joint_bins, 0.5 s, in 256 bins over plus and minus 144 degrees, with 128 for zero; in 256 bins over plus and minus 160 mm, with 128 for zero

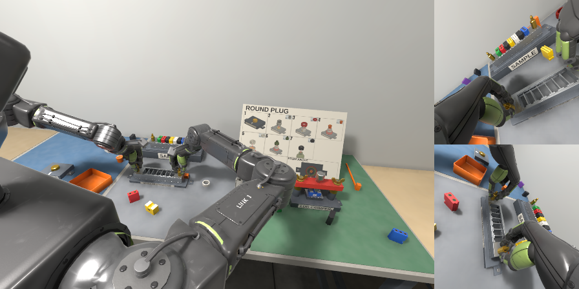R joints 82 21 -88 84 88 -52 -9, 516 38 946, 0 0 -100, 34 94 0, 7, tips 14 35 124, 24 59 125, 7 56 125, -10 41 57, -22 41 51. L joints 103 49 -116 123 50 -76 102, 470 210 946, 1 0 -100, -94 -33 0, 7, tips 16 -33 124, 23 -55 125, 6 -56 125, -9 -40 57, -21 -40 52. Torso joints 433. Base. Camera -27 -326 1463, 79 31 -52, 37 -93 2

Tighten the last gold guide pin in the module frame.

129 126 125 137 99 116 183 0 128 128 128 128 128 128 128 128 128 127 129 128 128 128 128 134 136 121 124 139 157 84 0 128 128 128 128 128 128 129 129 127 127 126 127 128 127 127 127 128 128 128
